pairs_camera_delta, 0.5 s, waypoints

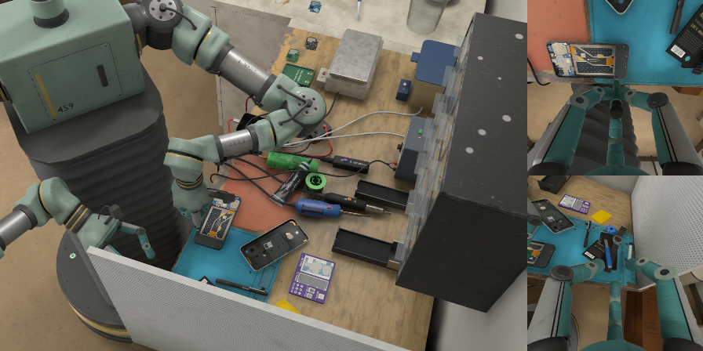R -266 192 1228, 77 61 20, -51 77 -37, 36, tips 0 -26 146, 23 13 147, -22 12 146. L -163 96 1352, -1 58 82, 23 80 -56, 6, tips 0 14 146, 9 -5 147, -8 -3 146. Base. Camera 1259, 1 -58 -82

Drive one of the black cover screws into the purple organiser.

R: position x=+0 y=+0 z=+0 grip=+1 thumb thumb_x=+0 thumb_y=+1 thumb_z=+0 index index_x=-1 index_y=+0 index_z=-1 middle middle_x=+0 middle_y=+0 middle_z=+0 | L: position x=-3 y=+2 z=-1 rotation rx=+1.1 ry=-42.2 rz=-59.8 grip=+27 thumb thumb_x=+1 thumb_y=-34 thumb_z=-25 index index_x=-30 index_y=+26 index_z=-31 middle middle_x=+26 middle_y=+21 middle_z=-24 | base forward=+0 left=+0 turn_left=+0.0
